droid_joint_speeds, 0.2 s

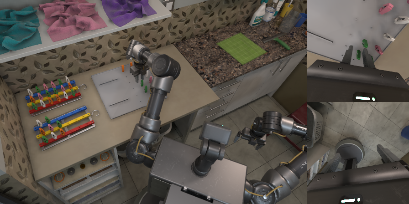R joints 113 40 -95 138 -84 19 -172, 387 -244 882, 0 0 -100, 0 -100 0, 110. L joints 128 -4 120 87 65 39 -113, 540 450 951, -1 0 -100, 86 -51 -1, 30. Torso joints 572. Base. Camera -297 114 1977, 56 16 -81, 34 -94 6

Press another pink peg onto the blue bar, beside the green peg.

[0.00, 0.00, 0.00, 0.01, 0.00, -0.01, 0.02, 0.00, -0.10, 0.04, 0.47, -0.66, -0.07, 0.25, 0.05, 0.73, 0.003, 0.000, 0.000, 0.00]
